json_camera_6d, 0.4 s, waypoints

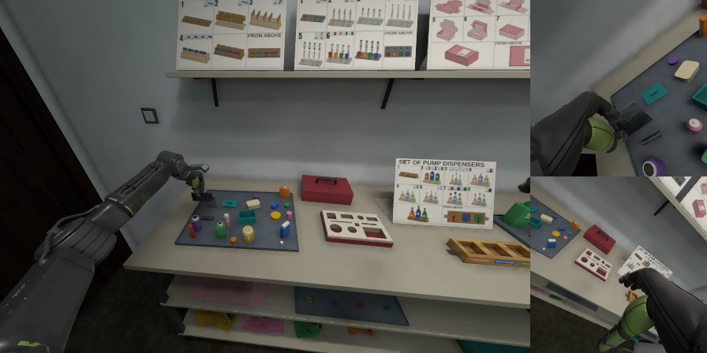R 383 42 207, 0 87 50, 17 -49 85, 96, tips 15 -12 123, 21 106 124, 4 106 125, -13 107 122, -28 104 102. L -283 70 759, 0 86 50, -7 50 -86, 0, tips 15 -38 124, 23 -54 125, 7 -53 125, -10 -43 56, -22 -42 51. Base. Head 10 30. Camera 606, 0 -86 -51
{"right": {"position": [0.383, 0.042, 0.207], "rotation": [-0.985, -0.085, 0.149, 0.171, -0.490, 0.854], "gripper": 0.096, "thumb": [0.015, -0.012, 0.123], "index": [0.021, 0.106, 0.124], "middle": [0.004, 0.106, 0.125], "ring": [-0.013, 0.107, 0.122], "little": [-0.028, 0.104, 0.102]}, "left": {"position": [-0.283, 0.070, 0.759], "rotation": [0.998, 0.031, -0.058, -0.066, 0.503, -0.862], "gripper": 0.000, "thumb": [0.015, -0.038, 0.124], "index": [0.023, -0.054, 0.125], "middle": [0.007, -0.053, 0.125], "ring": [-0.010, -0.043, 0.056], "little": [-0.022, -0.042, 0.051]}, "base": [0.000, 0.000, 0.000], "head": [0.171, 0.528]}

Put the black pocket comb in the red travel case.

{"right": {"position": [0.379, 0.043, 0.203], "rotation": [-0.985, -0.083, 0.150, 0.171, -0.493, 0.853], "gripper": 0.096, "thumb": [0.015, -0.012, 0.123], "index": [0.021, 0.106, 0.124], "middle": [0.004, 0.106, 0.125], "ring": [-0.013, 0.107, 0.122], "little": [-0.028, 0.104, 0.102]}, "left": {"position": [-0.286, 0.071, 0.755], "rotation": [0.998, 0.029, -0.059, -0.066, 0.505, -0.861], "gripper": 0.000, "thumb": [0.016, -0.050, 0.120], "index": [0.022, -0.049, 0.123], "middle": [0.006, -0.048, 0.122], "ring": [-0.010, -0.043, 0.056], "little": [-0.021, -0.042, 0.050]}, "base": [0.018, -0.011, -0.020], "head": [0.171, 0.528]}
